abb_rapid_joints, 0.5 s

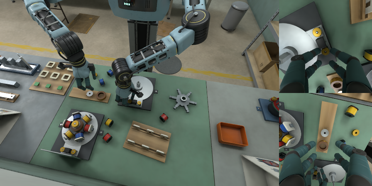R joints 93 39 -100 94 91 -81 -136, 501 -160 115, 0 0 -100, -98 -18 0, 48, tips 19 -32 131, 19 32 131, -19 32 131, -19 -32 131. L joints 87 10 -107 70 93 -73 -143, 516 22 42, -1 0 -100, 92 -38 -1, 22, tips 19 19 131, 19 -19 131, -19 -17 131, -19 17 130. Torso joints 688. Base. Camera 839 146 647, -52 -10 -85, -19 98 0
T_ROB_R: MoveAbsJ [92.8,39.5,-100.3,94.4,91.2,-81.1,-135.7], vmax, fine, tool0;
T_ROB_R: g_MoveTo 48.5;
T_ROB_R: Set_thumb [18.6,-32.2,131.1];
T_ROB_R: Set_index [18.6,32.4,131.4];
T_ROB_R: Set_middle [-18.6,32.0,131.1];
T_ROB_R: Set_ring [-18.6,-32.1,131.2];
T_ROB_L: MoveAbsJ [86.8,10.5,-106.7,70.2,93.3,-72.9,-142.8], vmax, fine, tool0;
T_ROB_L: g_MoveTo 22.0;
T_ROB_L: Set_thumb [18.8,19.1,131.0];
T_ROB_L: Set_index [18.6,-19.1,131.2];
T_ROB_L: Set_middle [-18.6,-17.5,130.7];
T_ROB_L: Set_ring [-18.6,17.4,130.5];
Set_torso [688.0];
Set_base [0.0,0.0,0.0];

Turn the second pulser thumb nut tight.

T_ROB_R: MoveAbsJ [92.9,39.7,-100.3,94.7,91.2,-81.1,-135.6], vmax, fine, tool0;
T_ROB_R: g_MoveTo 48.7;
T_ROB_R: Set_thumb [18.6,-32.3,131.0];
T_ROB_R: Set_index [18.6,32.7,131.4];
T_ROB_R: Set_middle [-18.6,32.2,131.0];
T_ROB_R: Set_ring [-18.6,-32.2,131.1];
T_ROB_L: MoveAbsJ [86.5,6.7,-106.2,68.2,93.0,-73.1,-118.6], vmax, fine, tool0;
T_ROB_L: g_MoveTo 21.5;
T_ROB_L: Set_thumb [18.5,19.0,131.0];
T_ROB_L: Set_index [18.6,-19.4,131.3];
T_ROB_L: Set_middle [-18.6,-18.2,130.9];
T_ROB_L: Set_ring [-18.6,18.8,131.0];
